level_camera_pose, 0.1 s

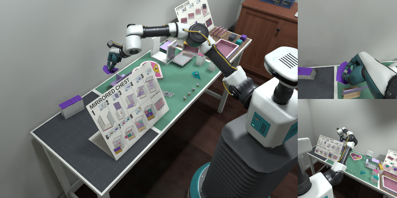R -185 783 1030, -38 91 -18, -41 0 91, 2, tips 17 34 124, 16 59 125, 7 45 64, -10 42 57, -22 42 52. Base. Camera 997, 2 70 71, 100 -3 0
R454696508462591482459500591002t500500500i500500500m500500500r500500500l500500500 B500500500

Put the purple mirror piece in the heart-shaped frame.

R454696508462591482459500591000t501506498i501493497 B460474506
